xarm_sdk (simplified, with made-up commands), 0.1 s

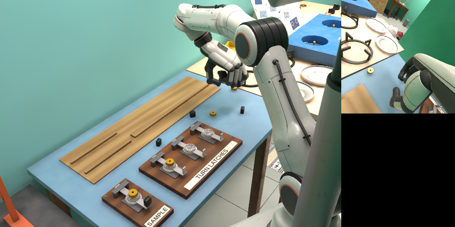R 633 -151 70, -1 1 -100, -69 -72 0, 17, tips 24 39 155, 24 94 157, 9 61 105, -14 58 93, -30 56 85. Base. Camera -288 490 736, 75 -34 -57, -44 -90 -4
arm.set_servo_cartesian([633.2, -150.6, 70.5, 179.9, 1.0, -43.6])
arm.set_gripper_position(106)
arm.move_thumb(24.2, 39.2, 155.1)
arm.move_index(24.3, 93.7, 156.6)
arm.move_middle(8.6, 61.3, 105.3)
arm.move_ring(-13.8, 57.6, 93.3)
arm.move_little(-30.4, 55.6, 84.6)
base.move(0.0, 0.0, 0.0)

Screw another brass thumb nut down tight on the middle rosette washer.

arm.set_servo_cartesian([664.5, -193.3, 61.5, 180.5, 0.3, -42.8])
arm.move_thumb(24.3, 39.1, 155.0)
arm.move_index(24.2, 93.6, 156.5)
arm.move_middle(8.4, 61.6, 104.9)
arm.move_ring(-13.8, 57.6, 93.4)
arm.move_little(-29.5, 55.5, 84.2)
